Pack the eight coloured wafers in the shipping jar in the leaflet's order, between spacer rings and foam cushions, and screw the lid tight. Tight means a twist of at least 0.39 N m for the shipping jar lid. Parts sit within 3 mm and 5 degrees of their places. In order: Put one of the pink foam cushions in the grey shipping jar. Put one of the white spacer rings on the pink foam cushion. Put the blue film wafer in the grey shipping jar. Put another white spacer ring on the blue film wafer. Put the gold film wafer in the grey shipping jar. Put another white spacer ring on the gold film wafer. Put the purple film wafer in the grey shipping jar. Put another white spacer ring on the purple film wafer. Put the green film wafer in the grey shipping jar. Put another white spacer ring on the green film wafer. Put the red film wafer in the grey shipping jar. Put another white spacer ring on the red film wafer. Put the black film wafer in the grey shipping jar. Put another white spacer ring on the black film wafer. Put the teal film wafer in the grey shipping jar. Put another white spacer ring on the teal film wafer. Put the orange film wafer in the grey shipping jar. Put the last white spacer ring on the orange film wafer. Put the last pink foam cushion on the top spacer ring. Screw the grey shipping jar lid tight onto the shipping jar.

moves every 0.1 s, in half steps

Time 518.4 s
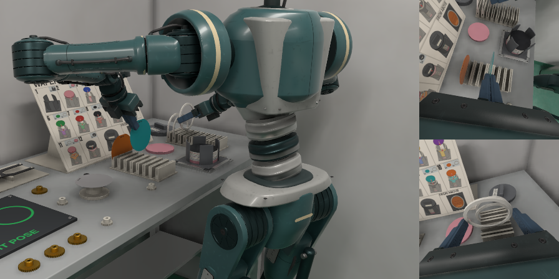C517 R480612674427553543550500586098e594567645 L444599594530581551587499450000e409540496

R512488461480500465500 L518452493485500477500
R512488459480500465500 L524478493482500471500
R514488459480500465500 L525492491482502469500e499502516
R514488459480500465500 L525498491482502467500e499504516
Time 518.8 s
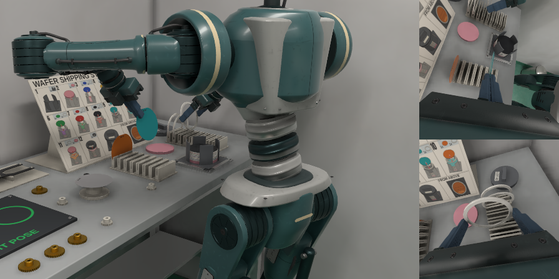C517 R483609666443575534551500586098e589558650 L448593593546579541584476451000e408539497

R514490459480498465500 L525500491480500467500
R514492459480498465500 L525500491480500469500
R516492457480500465500 L526498493482500469500
R515494455480502465500 L526498493482500469500
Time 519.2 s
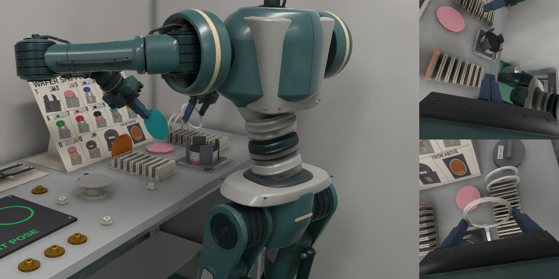C517 R485607658461589523550500587098e580553652 L453592591562572532577453456000e408541501

R515498455480502465500 L524498491482500469500
R515502453480500467500 L524498491482502469500
R517506451480500467500 L524498493482502469500
R517510451480500467500 L524498493480500469500
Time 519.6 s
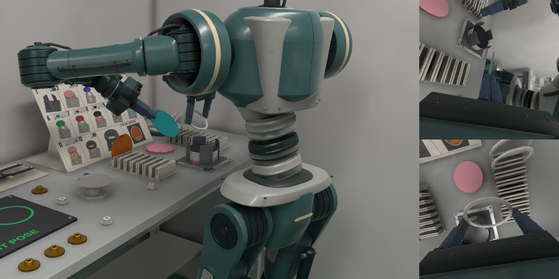C517 R489608647487599507551501586098e571551653 L459592589579557521561429464000e409545504

R517514449480500465500 L524498493480500469500
R517518445480500465500 L522496493482500469500
R517518445482500467500 L520496493484500473500
R517520445482500467500 L514498495489500481500
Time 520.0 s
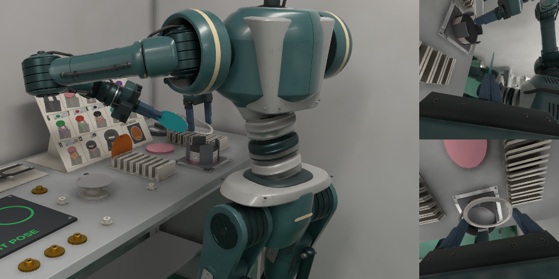C517 R492611636509599494551501586098e560553651 L463591588589542516545415474000e410550507

R517520443480500467500 L508498498495500490500
R515518451482500471500 L502500500498500496500
R512512461487500477500
R509508475491500484500
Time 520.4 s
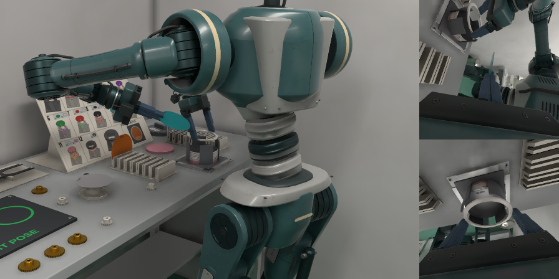C517 R496615624533592480551501586098e552557648 L465591587592537514539411477000e410551507

R503504488496500492500
R502502494
hold
hold
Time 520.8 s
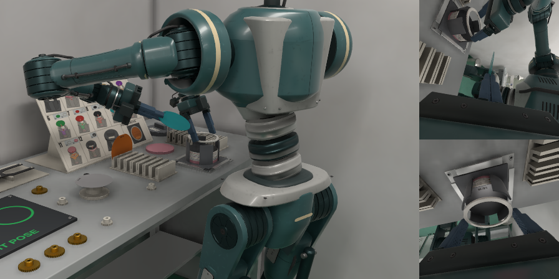C517 R496615623536590478551501586098e550558647 L465591587592537514539411477000e410551508

hold
R498502500498500496500e492490500
R498506500498500494500e486488499
R498510500498500496500e488492499
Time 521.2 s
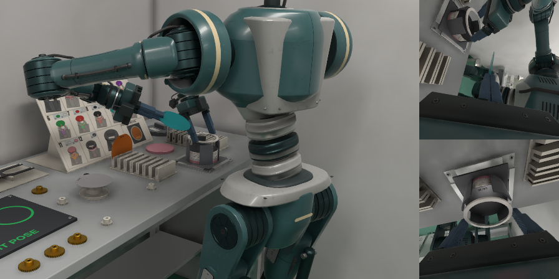C517 R496616623538589477551500586098e549557647 L465591587592537514539411477000e410551508

R500516500e492498498
R500522500e496502498
R500528500
R500526500
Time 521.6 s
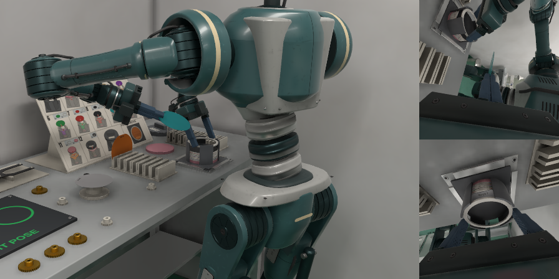C517 R496621623539589476551501586098e548557647 L465591587592537514539411477000e410551508

R500518498
R500510500
hold
R500500500
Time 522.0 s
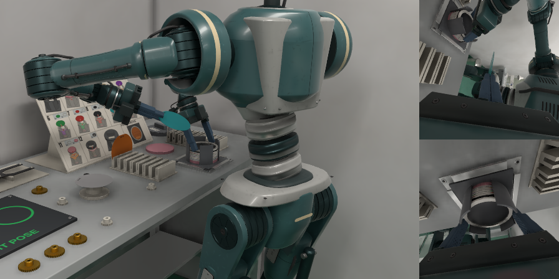C517 R496623623539589476551501586098e548559646 L465591587592537514539411477000e410551507

hold
R500498500500500500512
hold
R500500500
hold
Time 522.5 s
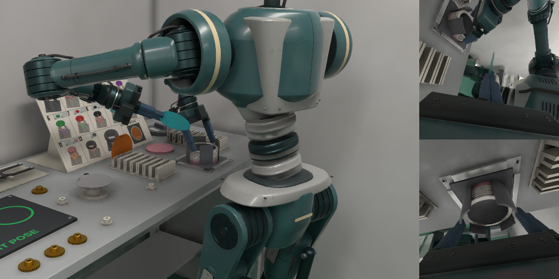C517 R496623623539589476551501586110e548558646 L465591587592537514539411477000e410551507

R500498500
R500482500
R500460500502500502500
R498438502507500512500
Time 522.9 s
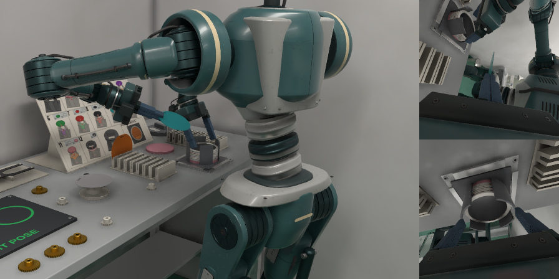C517 R496619623538590477551500586110e548557647 L465591587592537514539411477000e410551507

R498422502513500521500
R498420502518500529500 L502500502498500496500
R496422502520500533500 L504502508493500490500
R496428502520500533500e541456518 L509506514489500481500
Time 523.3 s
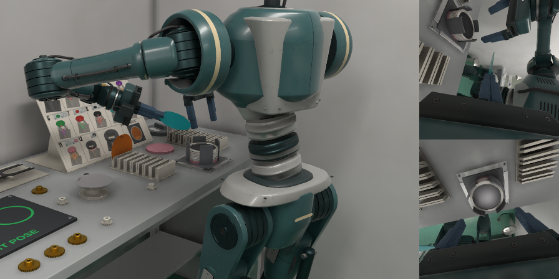C517 R495602623519597489551500586110e557548652 L465591588593534513536409479000e410552509

R496432502518500531500e537456514 L509506520485500475500
R496444502513500525500 L511508521482500471500
R496462500509500516500 L513506523482500469500e515528543
R498482500504500508500 L514508529482500469500e519532545
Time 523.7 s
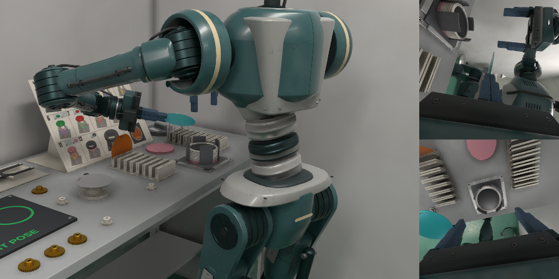C517 R495590623501600500551500586110e563541654 L468593592598515510516402491000e413559517

L518508537484500471500
L531506556489500479500
L544502576493500488500
L551500585
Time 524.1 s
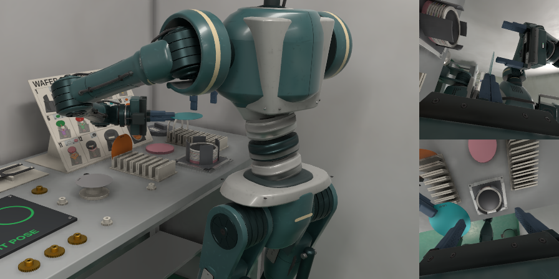C517 R495589623500600500551500586110e563541654 L474594604600500509500400499000e419566530

L551500585498500498500
L547500577
L540500564
L524500541
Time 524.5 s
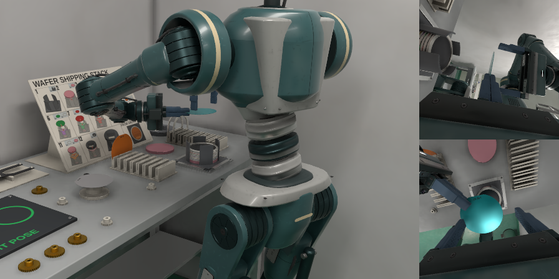C517 R495590623500600500551500586110e563541654 L484594620600499508499400500000e429568545

L511500519
hold
hold
hold
